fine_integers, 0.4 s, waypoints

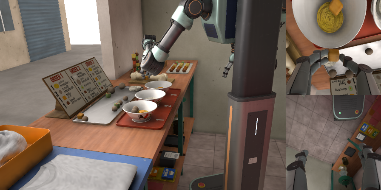R 389 -223 917, 0 0 -100, 0 100 0, 126, tips 0 -75 146, 12 74 147, -12 74 147. L 429 396 962, 14 12 -98, -67 75 0, 26, tips 0 22 146, 12 -20 147, -12 -20 146. Base. Camera -1089 731 1380, 92 -19 -33, -22 -97 -5
38879,-22261,91743,2,-31394,12,12610,0,-7489,14558,1151,7364,14674,-1151,7364,14674,42931,39559,96173,-10585,27726,965,2567,0,2242,14559,1152,-2039,14680,-1151,-2031,14645,0,0,0

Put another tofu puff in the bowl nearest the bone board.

38859,-22290,91742,2,-31390,5,12610,0,-7487,14560,1151,7360,14675,-1152,7360,14675,40345,35432,92371,-10601,27782,927,1118,0,1873,14468,1151,-1735,14603,-1152,-1698,14566,6,-10,-1
